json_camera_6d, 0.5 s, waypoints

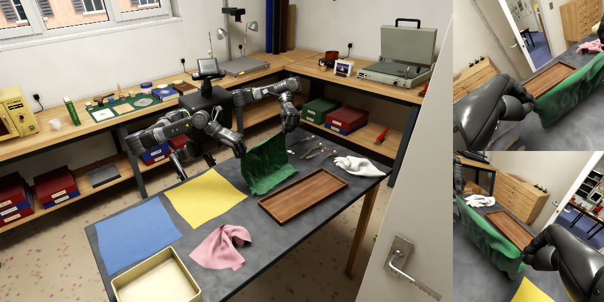R 65 3 1156, 41 71 57, 78 4 -62, 0, tips 13 44 124, 22 50 125, 5 51 125, -12 48 122, -28 49 109. L 279 -96 1280, -9 97 24, -33 -26 91, 0, tips 14 -47 123, 23 -53 126, 3 -43 124, -13 -47 122, -27 -49 109. Base. Camera 823, -8 -84 -54
{"right": {"position": [0.065, 0.003, 1.156], "rotation": [0.464, -0.702, 0.541, 0.783, 0.039, -0.621], "gripper": 0.000, "thumb": [0.013, 0.044, 0.124], "index": [0.022, 0.050, 0.125], "middle": [0.005, 0.051, 0.125], "ring": [-0.012, 0.048, 0.122], "little": [-0.028, 0.049, 0.109]}, "left": {"position": [0.279, -0.096, 1.280], "rotation": [-0.939, 0.001, -0.344, -0.333, -0.261, 0.906], "gripper": 0.000, "thumb": [0.014, -0.047, 0.123], "index": [0.023, -0.053, 0.126], "middle": [0.003, -0.043, 0.124], "ring": [-0.013, -0.047, 0.122], "little": [-0.027, -0.049, 0.109]}, "base": [0.000, 0.000, 0.000]}

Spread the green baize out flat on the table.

{"right": {"position": [0.035, 0.029, 1.229], "rotation": [0.494, -0.673, 0.550, 0.806, 0.118, -0.580], "gripper": 0.000, "thumb": [0.019, 0.079, 0.106], "index": [0.019, 0.029, 0.115], "middle": [0.005, 0.040, 0.120], "ring": [-0.012, 0.047, 0.122], "little": [-0.028, 0.050, 0.109]}, "left": {"position": [0.248, -0.070, 1.353], "rotation": [-0.934, 0.045, -0.353, -0.346, -0.354, 0.869], "gripper": 0.000, "thumb": [0.020, -0.076, 0.106], "index": [0.019, -0.029, 0.116], "middle": [0.005, -0.037, 0.120], "ring": [-0.013, -0.047, 0.122], "little": [-0.027, -0.049, 0.109]}, "base": [0.000, 0.000, 0.000]}
